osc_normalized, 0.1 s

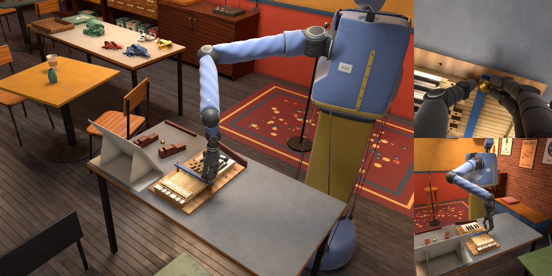R 682 -524 96, 0 0 -100, 100 1 0, 27, tips 0 -26 177, 15 24 178, -15 24 178. Base. Camera 1999 87 1293, -75 -37 -55, -45 89 2

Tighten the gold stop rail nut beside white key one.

[0.002, -0.003, 0.002, -0.002, -0.006, 0.284, 0.64, 0.000, 0.000, 0.000, 0.000, 0.000, 0.000, 0.000, 0.000, 0.000, 0.000, 0.000, 0.000]
